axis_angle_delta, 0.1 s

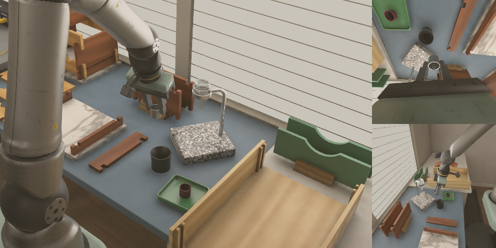R 480 90 945, 29 7 -96, -22 98 0, 29. Camera -256 -542 1583, 66 48 -58, 60 -80 4

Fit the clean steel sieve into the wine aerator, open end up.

position: 3.0 -1.3 3.9; rotation: 0.00 0.00 -1.00 2.5; gripper: 0.0
